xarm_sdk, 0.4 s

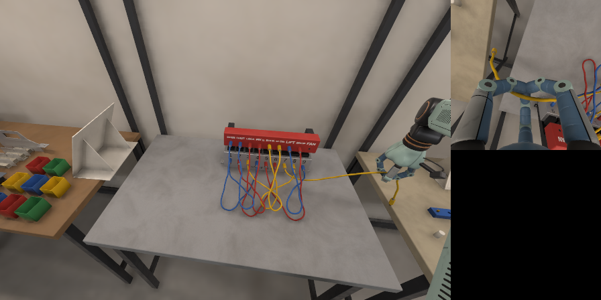R 545 -267 1073, 1 -1 -100, 14 99 -1, 0, tips 0 -6 132, 4 3 132, -6 2 132. Base. Camera 54 222 1565, 75 11 -66, 14 -99 0
arm.set_servo_cartesian([544.8, -266.7, 1073.4, -179.6, 0.6, 171.9])
arm.set_gripper_position(0)
arm.move_thumb(0.0, -5.6, 131.8)
arm.move_index(4.3, 3.3, 132.3)
arm.move_middle(-6.5, 2.4, 131.9)
base.move(0.0, 0.0, 0.0)

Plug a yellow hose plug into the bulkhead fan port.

arm.set_servo_cartesian([544.5, -267.1, 1073.9, -179.7, 0.6, 171.9])
arm.set_gripper_position(119)
arm.move_thumb(0.0, 12.5, 115.7)
arm.move_index(-19.9, -11.4, 105.4)
arm.move_middle(17.5, -9.7, 107.8)
